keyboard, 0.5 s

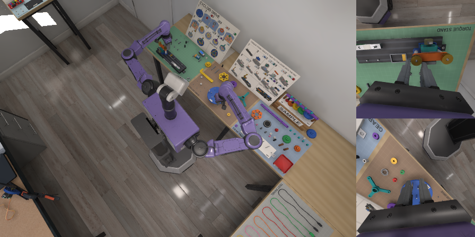R 249 1237 518, 0 100 0, -99 0 -15, 21. L -134 1279 1037, 0 100 -1, -48 0 88, 28. Base. Camera 1374, -3 95 31, 100 4 0

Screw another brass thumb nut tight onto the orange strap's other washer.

L> a29 s16 B 0 0 -0.1
